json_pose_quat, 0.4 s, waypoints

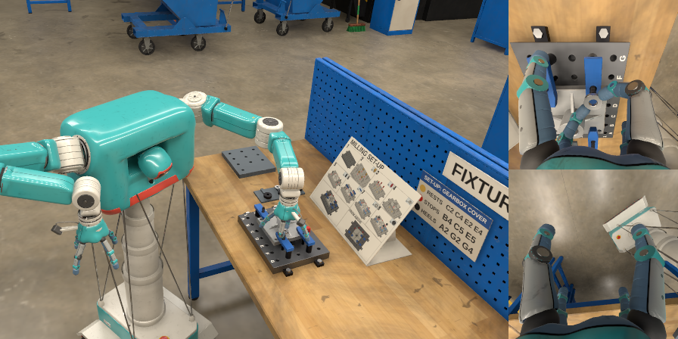R 289 -360 166, -1 0 -100, -17 98 0, 126, tips 0 -73 123, 72 0 123, 0 72 123, -72 0 123. L 580 154 105, 0 -1 -100, 32 -95 1, 20, tips 0 18 111, 79 0 120, 0 -16 111, -80 0 120. Base. Camera 1200 -866 1079, -51 68 -53, 77 63 6
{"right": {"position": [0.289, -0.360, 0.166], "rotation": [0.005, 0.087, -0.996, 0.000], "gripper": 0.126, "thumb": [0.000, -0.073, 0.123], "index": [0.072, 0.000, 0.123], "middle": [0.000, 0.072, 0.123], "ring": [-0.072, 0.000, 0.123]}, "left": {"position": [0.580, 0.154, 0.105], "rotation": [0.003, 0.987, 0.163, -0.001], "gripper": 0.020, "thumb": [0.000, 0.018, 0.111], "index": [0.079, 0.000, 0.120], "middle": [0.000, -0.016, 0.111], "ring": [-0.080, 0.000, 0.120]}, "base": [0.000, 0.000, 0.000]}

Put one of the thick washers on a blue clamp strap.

{"right": {"rotation": [0.001, 0.085, -0.996, -0.001]}, "left": {"position": [0.580, 0.155, 0.086], "rotation": [0.002, 0.985, 0.172, -0.003], "gripper": 0.006, "thumb": [0.000, 0.014, 0.109], "middle": [0.000, -0.011, 0.108], "ring": [-0.081, 0.000, 0.120]}, "base": [0.000, 0.000, 0.001]}
